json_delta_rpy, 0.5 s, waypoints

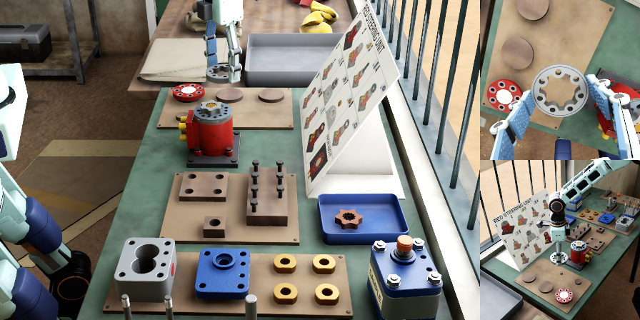R 535 194 955, 0 1 -100, 37 -93 -1, 81. Base. Camera 314 -1095 1527, 16 83 -53, 98 -21 -2

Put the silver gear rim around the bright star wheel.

{"arm": {"position": {"x": -41.6, "y": -121.1, "z": 32.3}, "rotation": {"roll": -0.3, "pitch": 0.7, "yaw": -0.6}, "grip": 0.51}, "base": {"forward": -0.1, "left": 0.1, "turn_left": 0.0}}
